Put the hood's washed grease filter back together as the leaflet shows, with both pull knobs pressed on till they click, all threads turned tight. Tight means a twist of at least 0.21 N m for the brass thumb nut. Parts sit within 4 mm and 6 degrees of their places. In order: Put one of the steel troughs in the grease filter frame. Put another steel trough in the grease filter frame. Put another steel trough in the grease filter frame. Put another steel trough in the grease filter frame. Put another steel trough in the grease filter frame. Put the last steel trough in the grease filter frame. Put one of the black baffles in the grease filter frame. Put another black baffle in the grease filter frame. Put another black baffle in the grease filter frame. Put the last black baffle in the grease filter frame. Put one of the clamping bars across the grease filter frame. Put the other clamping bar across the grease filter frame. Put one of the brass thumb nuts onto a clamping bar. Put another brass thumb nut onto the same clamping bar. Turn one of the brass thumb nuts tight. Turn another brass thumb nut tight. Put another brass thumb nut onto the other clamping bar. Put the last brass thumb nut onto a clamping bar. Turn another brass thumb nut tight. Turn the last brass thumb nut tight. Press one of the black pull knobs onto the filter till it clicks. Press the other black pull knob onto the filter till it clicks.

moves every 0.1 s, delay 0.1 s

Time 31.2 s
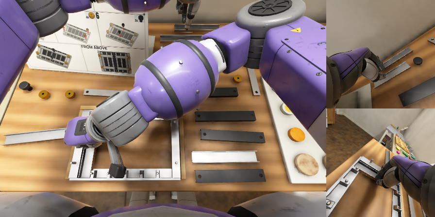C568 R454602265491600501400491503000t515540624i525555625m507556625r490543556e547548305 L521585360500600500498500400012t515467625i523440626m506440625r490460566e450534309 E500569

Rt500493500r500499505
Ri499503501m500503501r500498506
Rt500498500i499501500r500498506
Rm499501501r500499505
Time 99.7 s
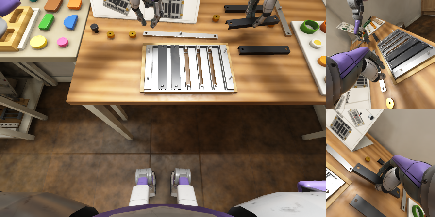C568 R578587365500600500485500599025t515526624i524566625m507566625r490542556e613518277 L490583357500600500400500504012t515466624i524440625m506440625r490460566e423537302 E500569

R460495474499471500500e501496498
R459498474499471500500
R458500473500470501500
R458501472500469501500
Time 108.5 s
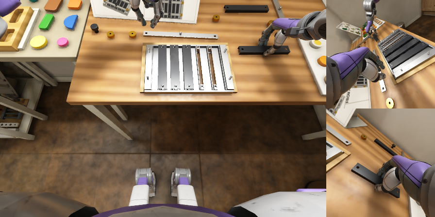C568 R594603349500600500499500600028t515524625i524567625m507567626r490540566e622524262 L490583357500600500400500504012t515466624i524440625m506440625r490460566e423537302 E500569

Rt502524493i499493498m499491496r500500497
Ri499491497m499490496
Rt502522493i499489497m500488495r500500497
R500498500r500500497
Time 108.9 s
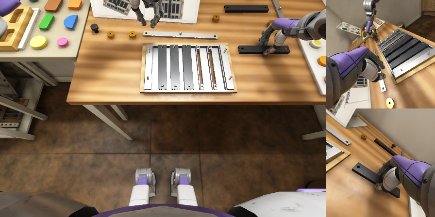C568 R594603349500600500499500600025t515528624i524568625m506567625r490540563e622524262 L490583357500600500400500504012t515466624i524440625m506440625r490460566e423537302 E500569

R500495500
R500489500r500500497
R499484500
R497477499500498500500
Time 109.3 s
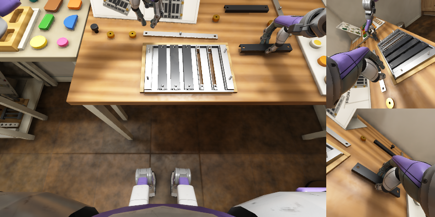C568 R594599349500600500499500600025t515528624i524567625m507567625r490541559e622523261 L490583357500600500400500504012t515466624i524440625m506440625r490460566e423537302 E500569

R494473498500495500500r500501498
R487474496500490500500
R479477493500485500500
R471484490500480500500m499489496r500501499
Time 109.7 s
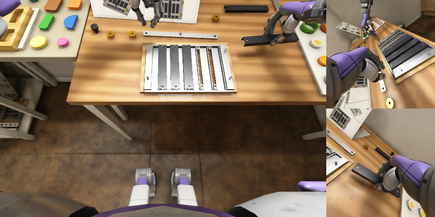C568 R589589347501600500488500599025t515528624i524567625m507567625r490541557e623521258 L490583357500600500400500504012t515466624i524440625m506440625r490460566e423537302 E500569

R465490489500475500500
R461495488499471500500e497495508
R459498487499470501500e495495512
R458500487500469501500e494497514
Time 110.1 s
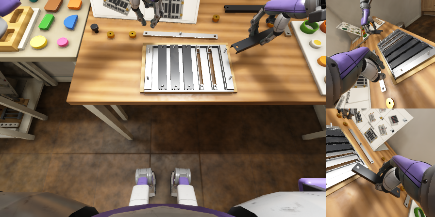C568 R574585342501600500451500587025t515528624i524567625m506567625r490542556e623519259 L490583357500600500400500504012t515466624i524440625m506440625r490460566e423537302 E500569

R459501487500469500500
R459501487499470500500
R458500486499470501500
R458501486500470501500
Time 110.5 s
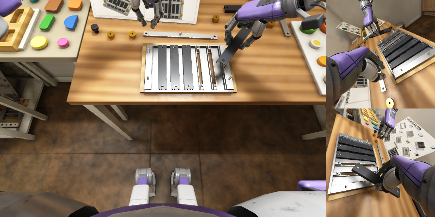C568 R558585338501600500420500560025t515528624i524567625m506567625r490542556e619519266 L490583357500600500400500504012t515466624i524440625m506440625r490460566e423537302 E500569

R460502487500470500500
R462506488499472500500e481502529
R469511490499477501500
R477518493500483500500
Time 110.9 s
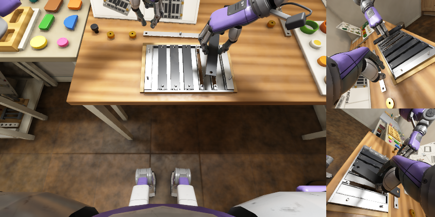C568 R538587331500600500401500516025t515528624i524567625m506567625r490542556e613520277 L490583357500600500400500504012t515466624i524440625m506440625r490460566e423536302 E500569

R484521495500488500500
R492519497500494500500
R497513499
R500507500
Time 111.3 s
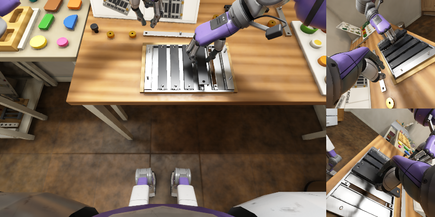C568 R532594329500600500400500501025t515528624i524567625m506567625r490542556e608524284 L490583357500600500400500504012t515466624i524440625m506440625r490460566e423536302 E500569

hold
hold
hold
R501501499500499500500
R501503499
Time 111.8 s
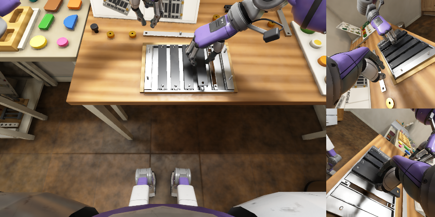C568 R533596329500600500400500501025t515528624i524567625m506567625r490542556e607525284 L490583357500600500400500504012t515466624i524440625m506440625r490460566e423536302 E500569

R501506499
R501507500
R500507500
R500505500
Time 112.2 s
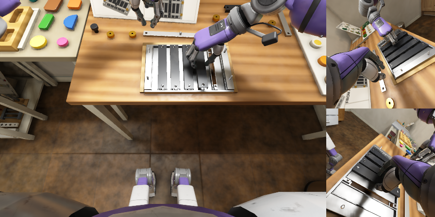C568 R533598329500600500400500500025t515528624i524567625m506567625r490542556e607526284 L490583357500600500400500504012t515466624i524440625m506440625r490460566e423536302 E500569

R500504500
hold
R500501500
hold
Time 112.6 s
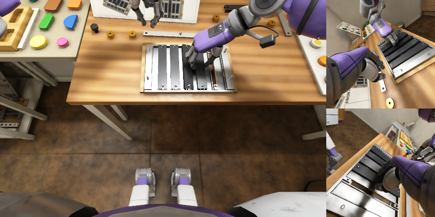C568 R533600329500600500400500500025t515528624i524567625m506567625r490542556e607527284 L490583357500600500400500504012t515466624i524440625m506440625r490460566e423536302 E500569

hold
hold
Rt501511497i499495499m500494498 L500500498
R501500500t500499500i500499500m500499500 L500500496
Ri500501500m500501500 L500500492
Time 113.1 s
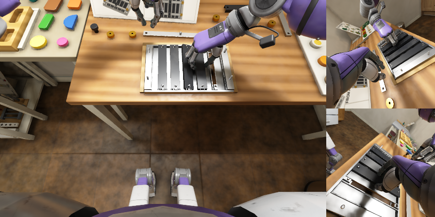C568 R533600329500600500400500500025t515527624i524567625m506567625r490542556e607527284 L490583356500600500400500504012t515466624i524440625m506440625r490460566e422536302 E500569

R501499500t500499500i500502500m500502500 L500500488
R502499500t500499500i500502500m500503500 L500500483e487498493
R501498500t500498500i500502500 L500501479
R501498500i500502500m500502500 L500500478
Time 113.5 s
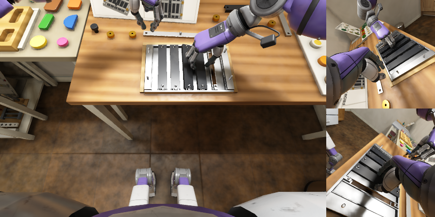C568 R533600329500600500400500500030t515525624i524570625m506570626r490542556e607527284 L490583351500600500400500504012t515466624i524440625m506440625r490460566e418537300 E500569

R500498500 L499501478
R500496500i500499500 L500499482
R500495500 L500500486
R500491500t500499500i500499500m500499500r500499503 L500500491
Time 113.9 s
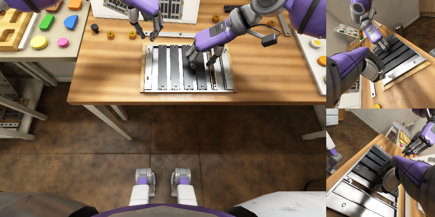C568 R534599329500600500400500500033t515524625i524571625m506572626r490542556e607527284 L490583342500600500400500503012t515466624i524440625m506440625r490460566e412537296 E500569

R500487500r500499505 L500500495
R500483500r500499505e502490499 L500500497
R500480500r500499506e502488499
R500484500
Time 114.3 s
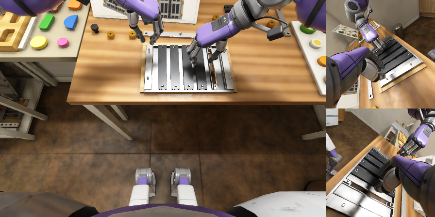C568 R534593329500600500400500500033t515523625i524570625m506571626r490541561e608524283 L490583339500600500400500504012t515466624i524440625m506440625r490460566e410537295 E500569

R500490500r500499503
R500495500r500500502
hold
hold
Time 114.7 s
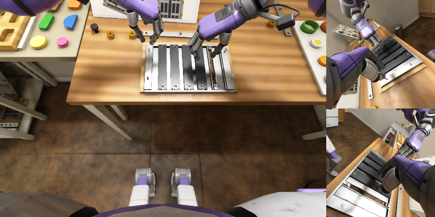C568 R534588329500600500400500500033t515523625i524570625m506571626r490540565e609521282 L490583339500600500400500504012t515466624i524440625m506440625r490460566e410537295 E500569

hold
Lt500502500i500498501m500501500
Lt499511502i499487503m499507494
Lt499527503i496471503m499518476
Lt500535501i493463499m500517459
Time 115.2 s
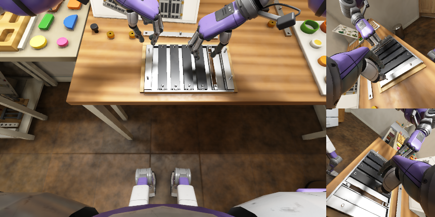C568 R534588329500600500400500500033t515523625i524570625m506571626r490540566e609521282 L490583339500600500400500504020t514473626i524431628m506445621r490460566e410537295 E500569

Lt501533497i494470496m501507461
Lt501521495i495483495m501500477
Lt500511497
Lm500499496
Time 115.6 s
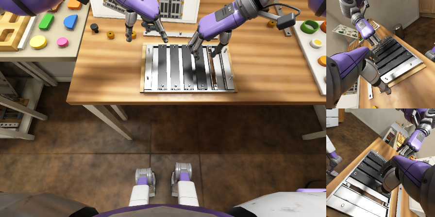C568 R534588329500600500400500500033t515523625i524570625m506571626r490540566e609521282 L490583339500600500400500504068t515509624i516396624m506457578r490460566e410537295 E500569

Lt500502500m500499497
hold
B502499500
B510495500
B522488500
